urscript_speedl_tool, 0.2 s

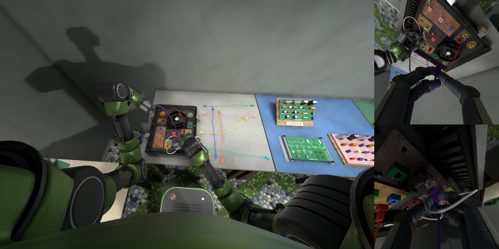R -72 754 323, -61 77 20, -54 -22 -81, 0, tips 0 -10 147, 12 10 144, -12 -4 137. L -178 533 428, 54 84 11, -45 17 88, 0, tips 0 10 146, 12 -10 144, -12 2 138. Base. Camera 802, 0 85 52, 100 0 0

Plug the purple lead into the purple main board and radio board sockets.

speedl(in_tool([-0.010, -0.001, -0.009, 0.00, 0.00, 0.00]), a=5) # right
rq_move(255) # right
set_thumb([0.000, 0.000, 0.000]) # right
set_index([0.000, 0.000, 0.000]) # right
set_middle([0.000, 0.000, 0.000]) # right
speedl(in_tool([0.000, 0.000, 0.000, 0.00, 0.00, 0.00]), a=5) # left
rq_move(255) # left
set_thumb([0.000, 0.000, 0.000]) # left
set_index([0.000, 0.000, 0.000]) # left
set_middle([0.000, 0.000, 0.000]) # left
set_base([0.000, 0.000, 0.00])
